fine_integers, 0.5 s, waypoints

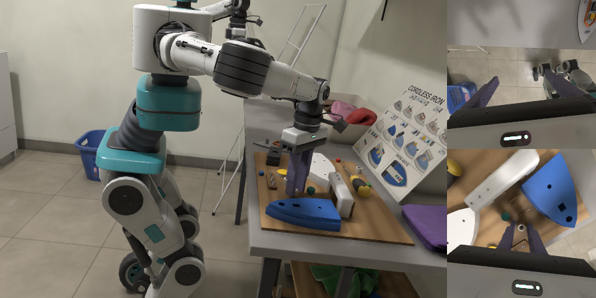R 370 -336 29, 1 0 -100, -82 -57 0, 32. L 300 356 211, 0 0 -100, 0 -100 0, 128. Base. Camera 24 -1151 451, 16 92 -36, 99 -14 10
37001,-33645,2950,-27795,14612,-123,3159,29978,35554,21131,31415,3,0,12800,0,0,0

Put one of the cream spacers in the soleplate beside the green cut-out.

37046,-33540,5103,-27794,14604,-120,0,29976,35553,21133,31415,3,1,12800,-1,-2,2
